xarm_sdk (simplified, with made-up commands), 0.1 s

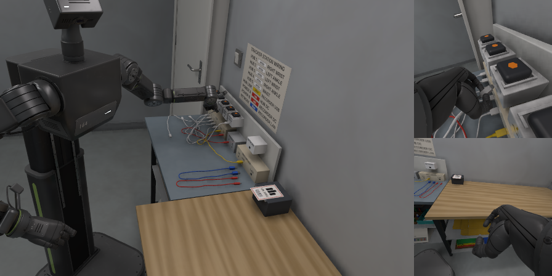R 270 -316 181, -13 51 -85, 97 26 0, 14, tips 14 20 90, 14 58 91, 6 36 62, -8 34 55, -18 33 50. L 263 778 117, 33 33 -88, 76 -65 5, 1, tips 18 -29 90, 15 -47 92, 5 -38 53, -8 -37 47, -19 -35 43. Base. Camera 802 -714 843, -31 81 -49, 91 41 10
right.set_servo_cartesian([269.7, -316.0, 180.8, 179.8, -32.0, 105.0])
right.set_gripper_position(151)
right.move_thumb(14.3, 20.1, 90.4)
right.move_index(14.1, 57.9, 91.3)
right.move_middle(5.7, 36.3, 62.0)
right.move_ring(-8.3, 34.3, 55.1)
right.move_little(-18.1, 32.9, 50.3)
left.set_servo_cartesian([263.2, 778.2, 117.1, 177.0, -27.7, 50.9])
left.set_gripper_position(12)
left.move_thumb(17.8, -28.6, 90.3)
left.move_index(15.4, -47.2, 91.6)
left.move_middle(5.4, -37.6, 52.9)
left.move_ring(-8.4, -36.8, 47.1)
left.move_little(-18.9, -34.8, 42.7)
base.move(0.0, 0.0, 0.0)

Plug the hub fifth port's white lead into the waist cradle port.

right.set_servo_cartesian([269.8, -316.0, 180.8, 179.8, -32.1, 105.0])
right.move_thumb(14.2, 20.2, 90.4)
right.move_index(14.0, 57.8, 91.3)
right.move_middle(5.7, 36.2, 61.3)
right.move_ring(-8.4, 34.3, 54.5)
right.move_little(-17.9, 32.9, 50.4)
left.set_servo_cartesian([261.2, 776.6, 116.3, 177.0, -27.7, 50.9])
left.set_gripper_position(0)
left.move_thumb(18.2, -41.6, 81.8)
left.move_index(17.9, -36.2, 85.1)
left.move_middle(5.4, -38.1, 51.4)
left.move_ring(-8.5, -36.5, 46.5)
left.move_little(-18.9, -35.8, 41.7)
base.move(0.0, -0.1, 0.0)
